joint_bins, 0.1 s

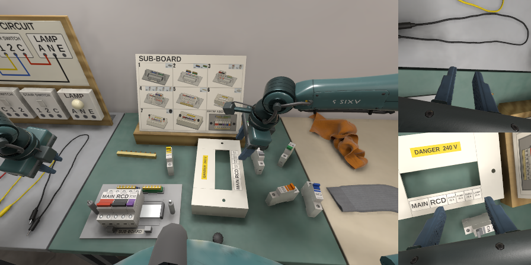R joints 102 51 -113 113 -95 61 -20, 462 -184 140, 22 16 -96, 97 -14 19, 61. L joints 91 71 -103 111 -113 68 -57, 476 363 124, 34 11 -94, 92 -24 30, 27. Torso joints 457. Base. Head -7 43. Camera 111 -10 540, 73 -9 -68, -13 -99 0

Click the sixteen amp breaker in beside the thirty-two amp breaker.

121 135 132 108 151 130 93 142 128 128 128 128 128 128 128 62 128 128 128 128 128 128
